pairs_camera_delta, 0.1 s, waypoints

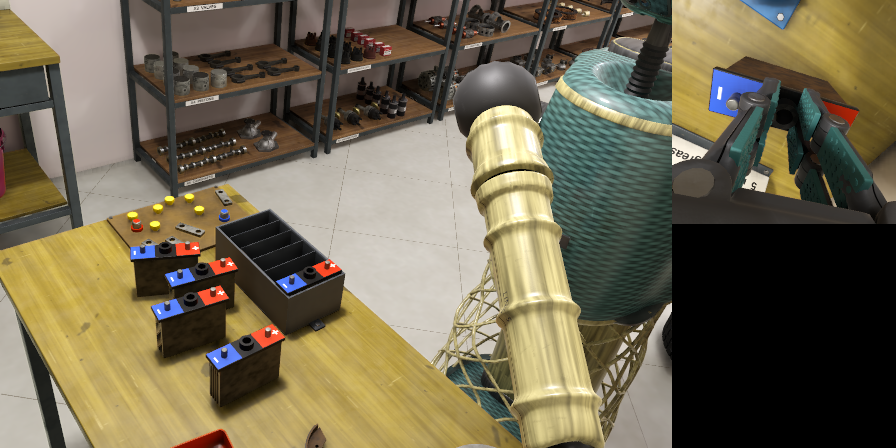R 190 431 701, -11 81 57, 81 41 -43, 19. Base. Camera 835, 11 -81 -57

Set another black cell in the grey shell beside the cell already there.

position x=+6 y=-52 z=-35 rotation rx=+0.1 ry=+0.0 rz=-0.2 grip=-19 | base forward=+0 left=+0 turn_left=+0.0
